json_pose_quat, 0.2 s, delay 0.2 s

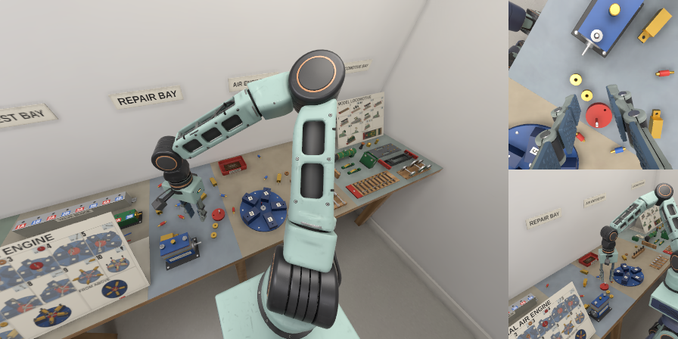R 366 173 170, 0 1 -100, 63 77 1, 37. Base. Camera -5 103 714, 65 -27 -71, -38 -92 0
{"arm": {"position": [0.366, 0.173, 0.170], "rotation": [0.000, -0.335, -0.942, -0.004], "gripper": 0.037}, "base": [0.000, 0.000, 0.000]}

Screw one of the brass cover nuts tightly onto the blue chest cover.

{"arm": {"position": [0.385, 0.127, 0.106], "rotation": [0.000, -0.130, -0.991, 0.001]}}
